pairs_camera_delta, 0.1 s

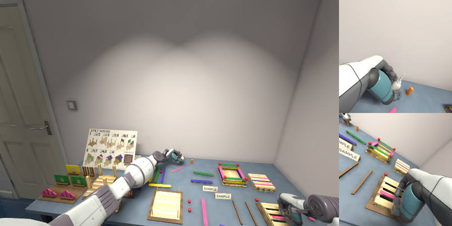R 554 503 611, 1 95 30, 23 -29 93, 0, tips 24 45 133, 27 70 136, 9 54 86. L 103 377 1052, 86 48 16, -1 32 -95, 21, tips 22 -35 153, 30 -76 155, 6 -77 154. Base. Camera 713, 0 -96 -30

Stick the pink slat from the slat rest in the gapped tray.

R: position x=+0 y=+0 z=+0 thumb thumb_x=+0 thumb_y=+3 thumb_z=-1 index index_x=+0 index_y=-2 index_z=-1 middle middle_x=+0 middle_y=+0 middle_z=+0 | L: position x=+2 y=+2 z=+0 rotation rx=+0.0 ry=+0.0 rz=+0.2 grip=-15 thumb thumb_x=+0 thumb_y=-5 thumb_z=-1 index index_x=+0 index_y=+3 index_z=-1 middle middle_x=+0 middle_y=+2 middle_z=-1
